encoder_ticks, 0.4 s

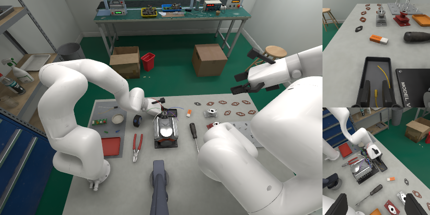R joints -59 -51 2 134 44 118 -98, 271 -327 420, 30 65 -70, 83 -54 -14, 89. L joints 16 27 20 130 103 37 -154, 410 -57 34, 0 -82 -57, -100 0 0, 20. Camera -88 -4 797, 57 -3 -82, -6 -100 0
1371,1469,2069,3575,2553,3394,930,89,2235,2356,2276,3524,3225,2465,300,20

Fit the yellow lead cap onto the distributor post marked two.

1371,1470,2069,3575,2553,3394,930,89,2236,2363,2275,3520,3229,2465,293,20
